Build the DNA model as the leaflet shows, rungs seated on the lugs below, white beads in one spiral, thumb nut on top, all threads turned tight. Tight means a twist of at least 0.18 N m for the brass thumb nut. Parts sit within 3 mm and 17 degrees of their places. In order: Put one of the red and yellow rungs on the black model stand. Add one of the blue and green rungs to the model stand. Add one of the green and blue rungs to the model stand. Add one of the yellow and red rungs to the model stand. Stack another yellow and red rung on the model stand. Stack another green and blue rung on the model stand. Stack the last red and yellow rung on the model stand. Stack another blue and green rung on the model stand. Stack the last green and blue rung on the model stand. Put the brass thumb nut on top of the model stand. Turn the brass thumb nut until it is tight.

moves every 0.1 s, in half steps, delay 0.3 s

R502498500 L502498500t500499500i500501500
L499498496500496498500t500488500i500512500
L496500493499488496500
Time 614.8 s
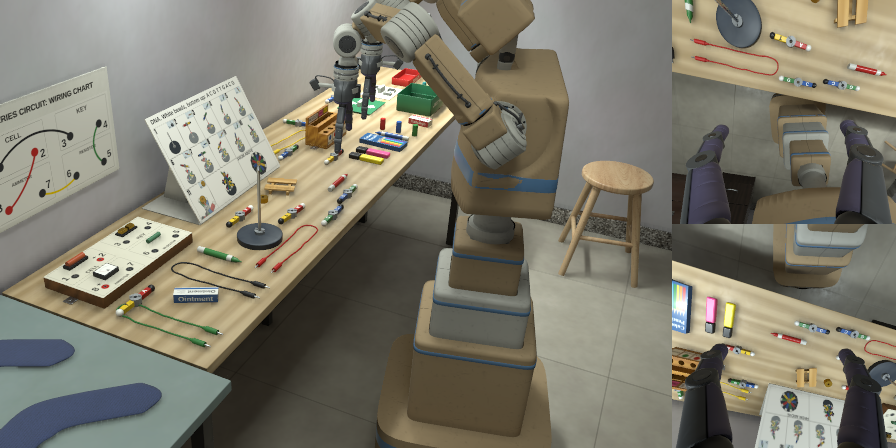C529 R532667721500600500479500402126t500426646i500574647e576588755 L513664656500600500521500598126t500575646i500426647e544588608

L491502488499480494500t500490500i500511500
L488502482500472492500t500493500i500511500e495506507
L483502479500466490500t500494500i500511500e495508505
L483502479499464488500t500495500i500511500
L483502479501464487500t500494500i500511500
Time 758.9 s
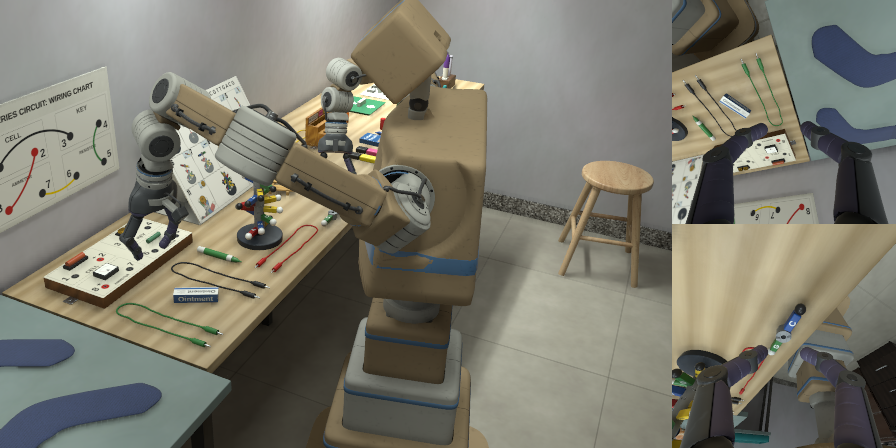C529 R509710674499593463600500498037t500473646i500527646e559634718 L424668526485598513434500425038t500528646i500473647e477599482

hold
hold
R500496498
R499496496
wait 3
R502516491
R500534484
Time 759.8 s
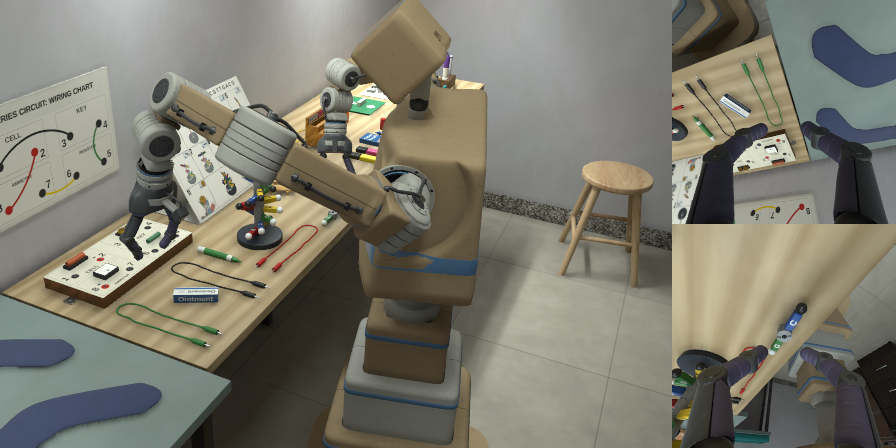C529 R509710674499593463600500498037t500473646i500527646e559634718 L424668526485598513434500425038t500528646i500473647e477599482

R502546479
R502546479e478516501
R502542481e482522502
R502534483e484516500
R502518489e487502499
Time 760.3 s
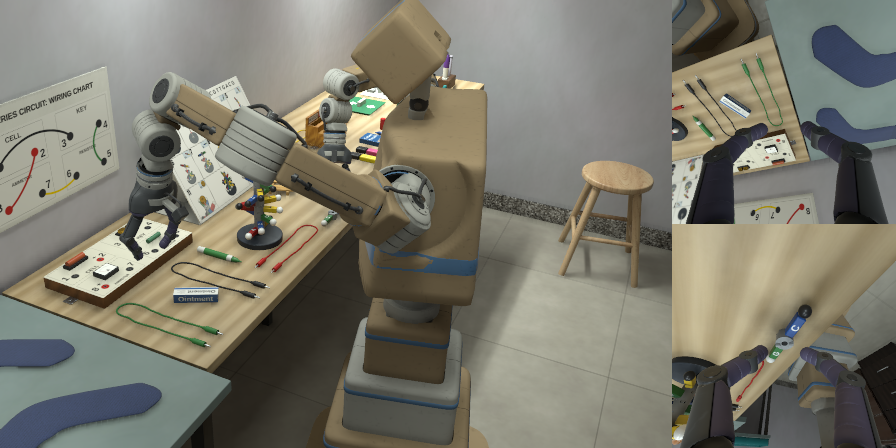C529 R508719670500593463600499498037t500473646i500527646e555636718 L424668526485598513434500425038t500528646i500473647e477599482

Re493502497
hold
Rt500506500i500494500
Rt500512500i500488500
Rt500512500i500488500
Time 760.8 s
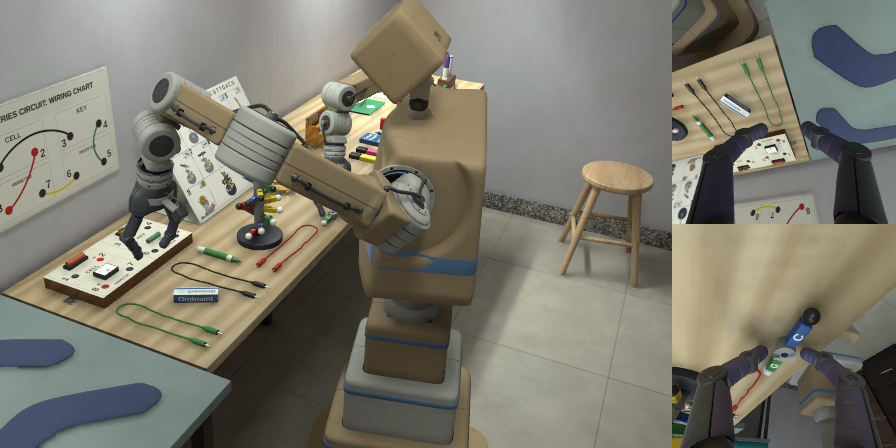C529 R508724668500593463600500498037t500473646i500527646e553638718 L424668526485598513434500425038t500528646i500473647e477598482

Rt500503499i500496499
Rt500509495i500484493
Rt500518491i500472486
Rt500522489i500468483
Rt500521490i500469484
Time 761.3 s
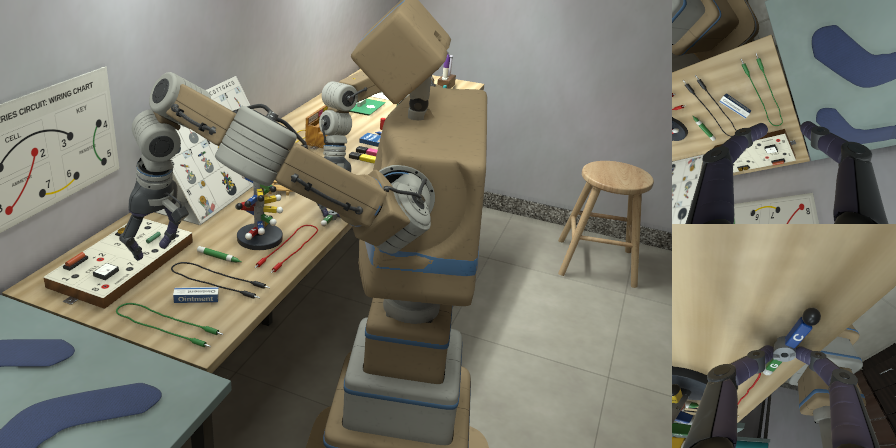C529 R508724668499593463600500498021t500481646i500519646e553638718 L424668526485598513434500425038t500528646i500473647e477599482

Rt500519492i500472487
Rt500513496i500481493
Rt500509497i500486495
R502494500
R502474500500504500500i500486495
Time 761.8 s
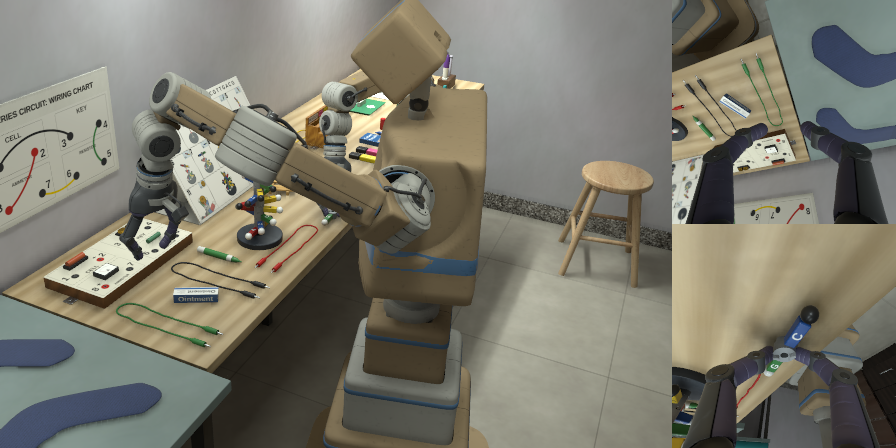C529 R508724668499593463600500498019t500483645i500518645e553638718 L424668526485598513434500425038t500528646i500473647e477599482

R502448498500510500500
R496422493500516500500
R489404488500522500500t500512495i500482493
R477394480500530500500t500515494i500479491
R465396473500534500500t500517493i500476490
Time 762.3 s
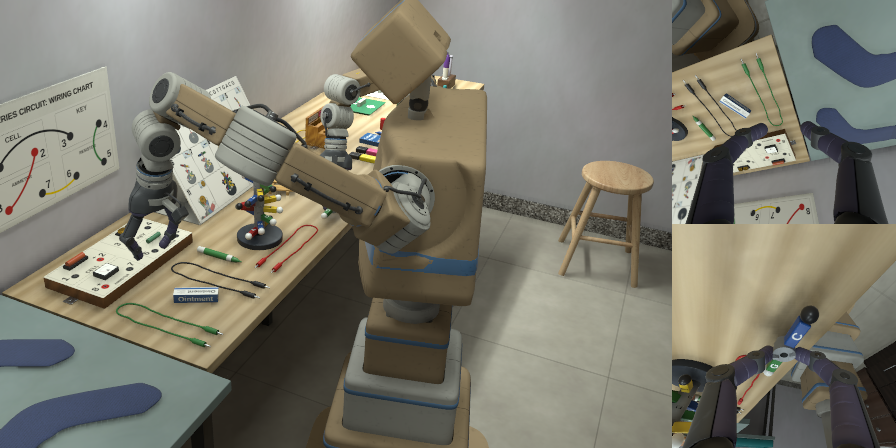C529 R508717668497593463600500493020t500482645i500518646e556637718 L424668526485598513434500425038t500528646i500473647e477599482

R455404465500538498500t500519492i500473488e464448494
R450412460500538498500t500521490i500470485e452438486
R448418458500538500500i500468484
R447424456498538500500t500521490
R447430456498540500500
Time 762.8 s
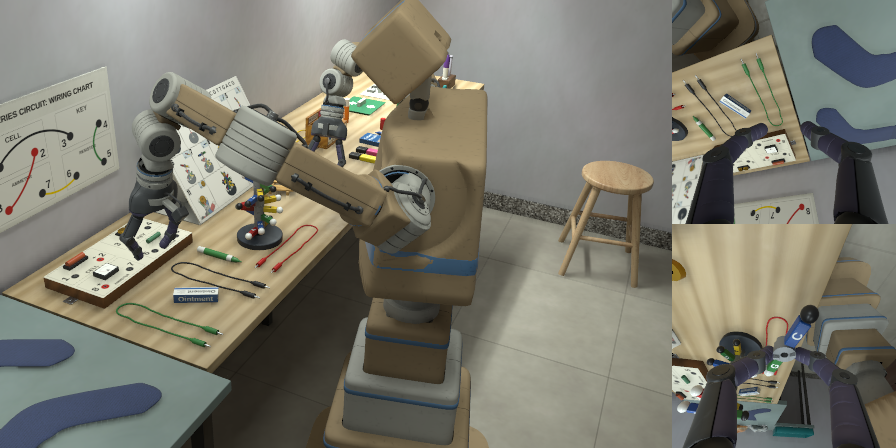C529 R498690661486593466593500462018t500483645i500518646e552626716 L424668526485598513434500425038t500528646i500473647e477599482

R448440458498540500500t500519492i500472487
R446452459500538500500t500512495i500481492
R446460459500538500500t500508497i500486495
R448470458498540500500t500509497
R448478458498540500500
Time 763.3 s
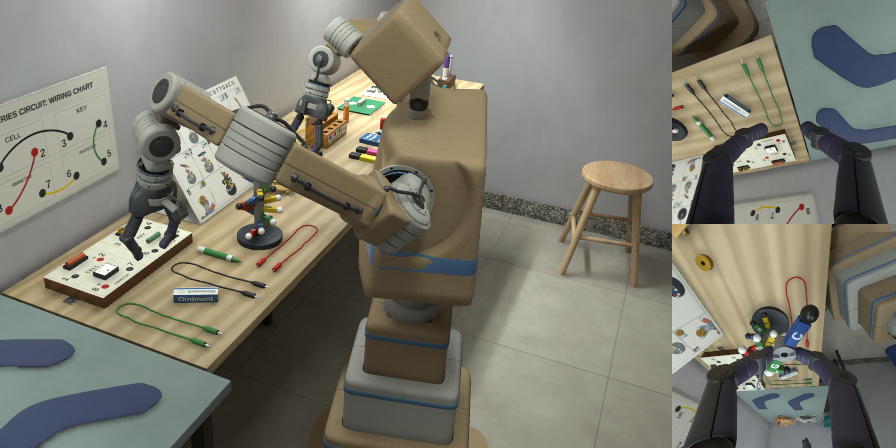C529 R485675652476593472576500435018t500483645i500518646e542615711 L424668526485598513434500425038t500528646i500473647e477599482

R448490460500540500500e443464447
R446496461500538502500
R448498460500538502500t500512496i500485495
R453500461498536502500t500514495i500481493
R463502471498528502500t500516493i500478490
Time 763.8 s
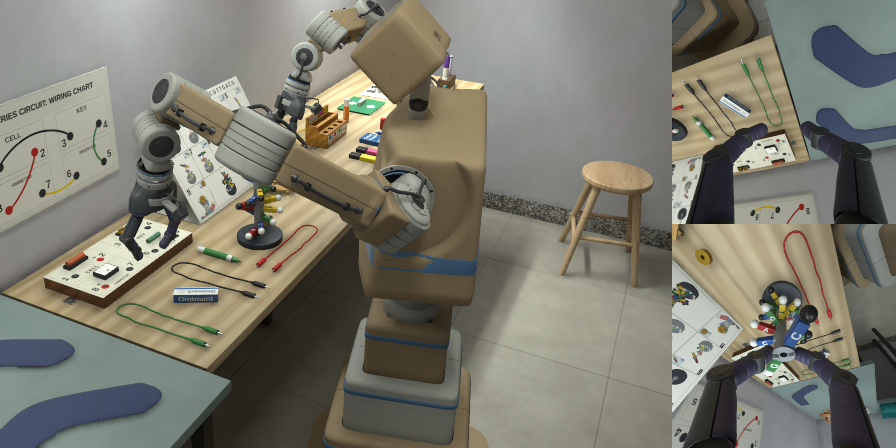C529 R471670642469593482550500413019t500482646i500518646e527604699 L424668526485598513434500425038t500528646i500473647e478599482

R473500479500520502500t500509496i500486494
R488498490500510500500i500486495
hold
hold
R504498501
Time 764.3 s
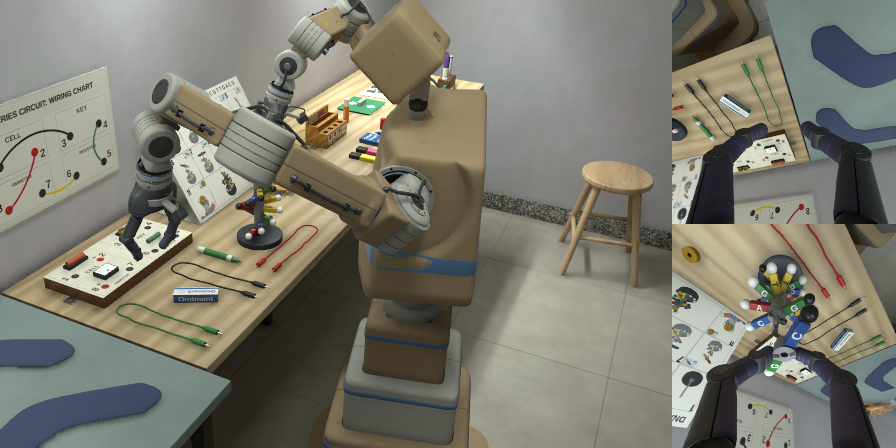C529 R460671634465593490526500404019t500482645i500518646e514599685 L424668525485598514434500425038t500528646i500473647e478599482

hold
hold
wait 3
R507502515500502500500
R512504528500504500500
R511508524
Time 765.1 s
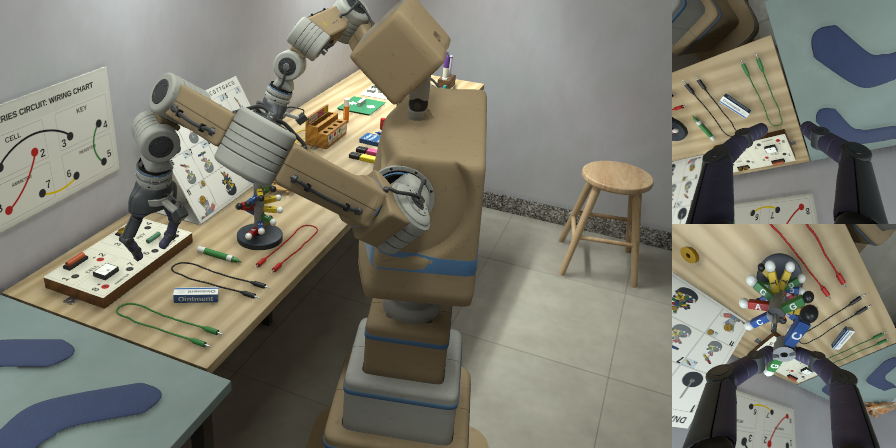C529 R460671634465593490527500404019t500482645i500518646e514600686 L424668525485598514434500425038t500528646i500473647e478599482

R509510512
R505512503
R502512500
hold
hold
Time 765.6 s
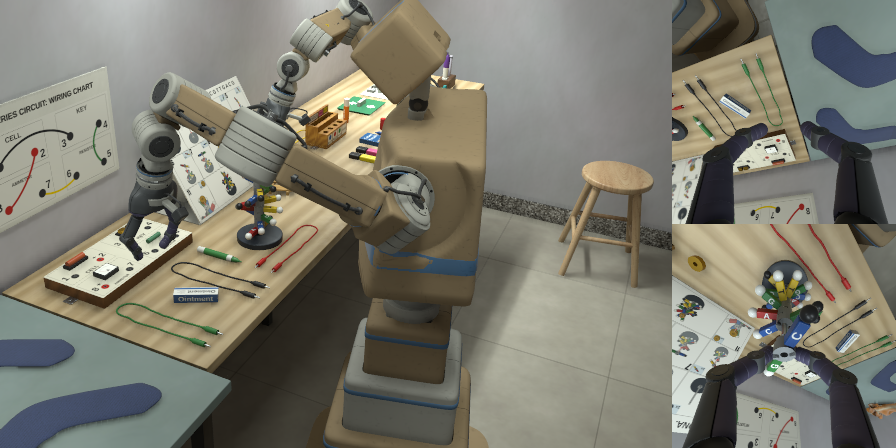C529 R462673638465593491525500403019t500482645i500518646e516601689 L424668525485598514434500425038t500528646i500473647e478599482

hold
hold
hold
R502498502
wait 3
R504512501
R504528501
R502530500
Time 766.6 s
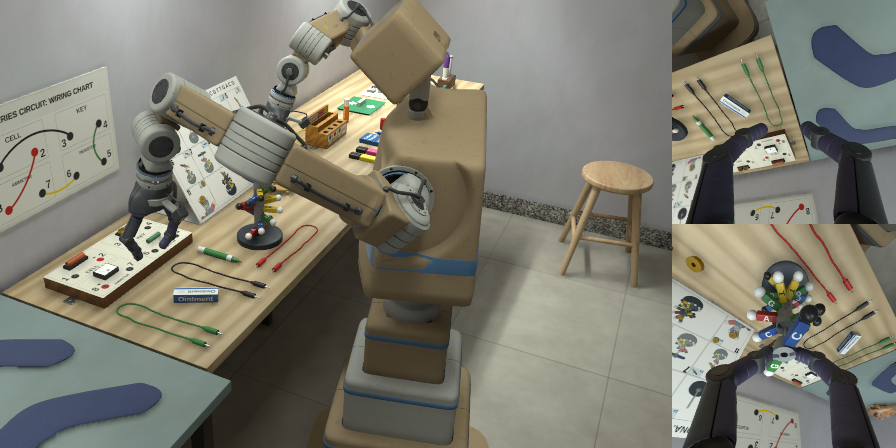C529 R462675638465593491525500403019t500482645i500518646e516602689 L424668525485598514434500425038t500528646i500473647e478599482

R502524500
R502516500
R502512502
hold
hold
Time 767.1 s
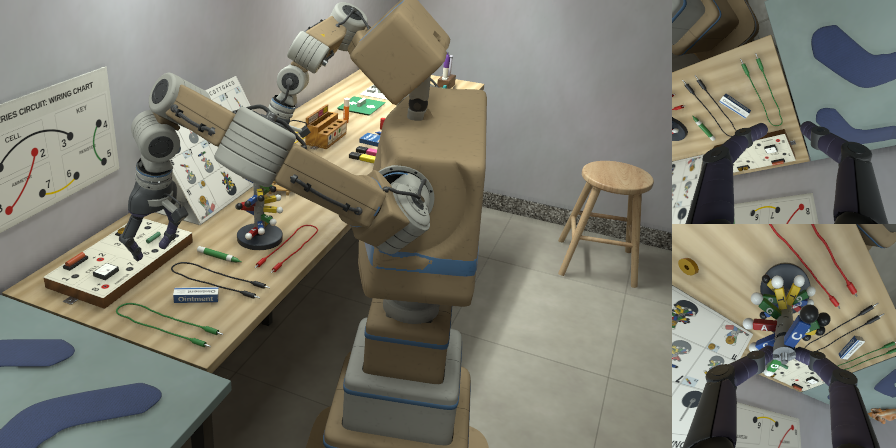C529 R462681638465593491525500403019t500482645i500518646e514605690 L424668525485598514434500425038t500528646i500473647e478599482

Rt500511496i500484494
Rt500509497i500486495
Rt500507498i500489497
Rt500502499i500496499
Rt500499500i500501500
R502500500t500497500i500503500
Rt500495500i500505500
Rt500492500i500507500
hold
Ri500503500
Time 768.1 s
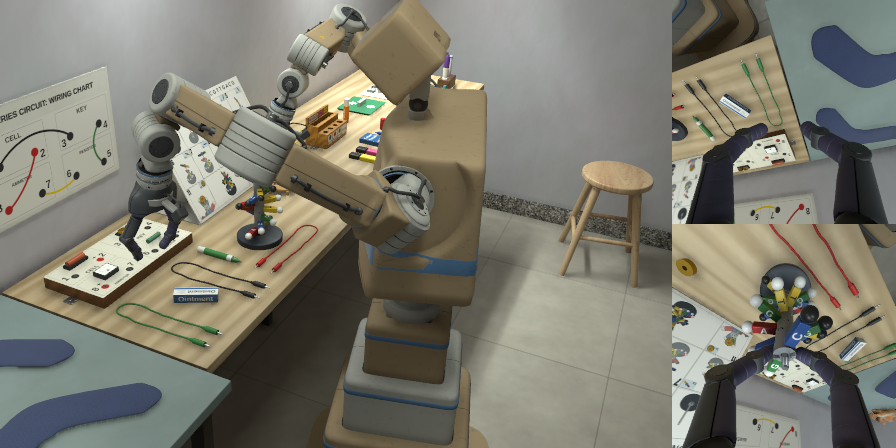C529 R462682639465593491525500403025t500480645i500521646e513606690 L424668525485598514434500425038t500528646i500473647e478599482

R506494501t500497500i500503500
R517478504500496500500
R531460510500490500500e532480517
R540448526500480498500e552480532
R540452544501472496500
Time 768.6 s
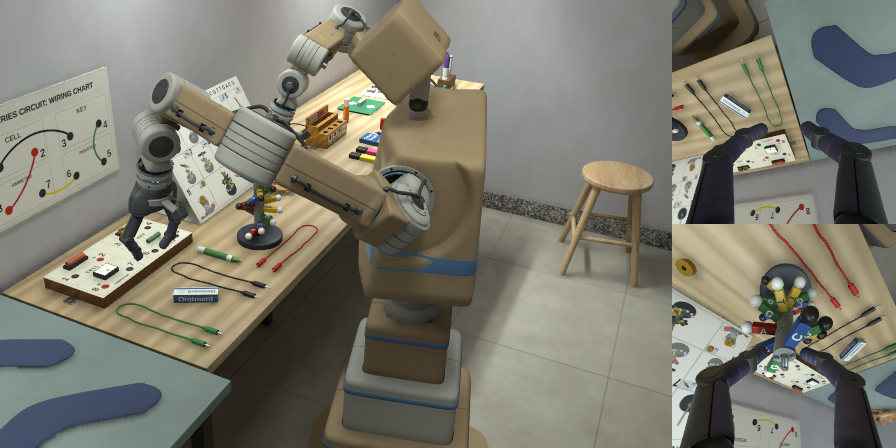C529 R462682639465593491525500403039t500472646i500527646e513606690 L424668525485598514434500425038t500528646i500473647e478599482

R522482571504466491500
R497518589506466489500e528526535
R482538594507466486500e512518518
R479540591510464488500e497512505
R481538582512464489500
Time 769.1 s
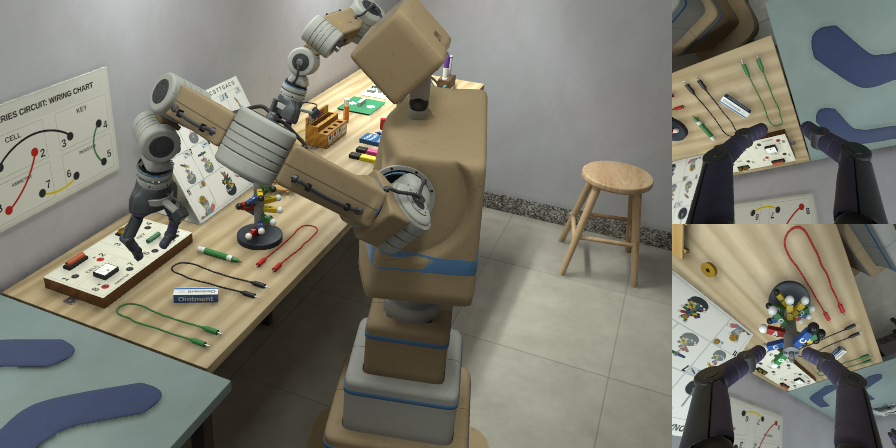C529 R469674650471595485546500411042t500471646i500529646e526606701 L424668525485598514434500425038t500528646i500473647e477599482

R485538573514464489500
R487534562514464489500
R488532556514464491500
R487528552515464493500
R489530552515464493500
